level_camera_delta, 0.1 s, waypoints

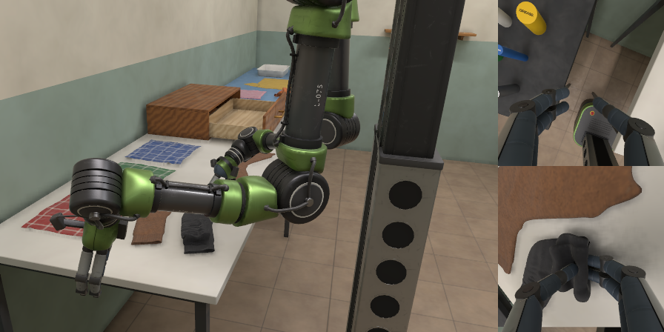R -89 618 1227, -29 92 -27, 66 40 64, 10, tips 0 -12 142, 12 15 144, -12 13 144. L -271 492 645, -21 98 -1, -3 0 100, 34, tips 0 26 145, 12 -25 147, -12 -25 147. Base. Camera 642, 1 37 93, 100 -3 0

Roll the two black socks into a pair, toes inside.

R498501499498500503490t500519490i500483493m500484493 L500500499500500500501t500500500i500500500m500500500 B500500500
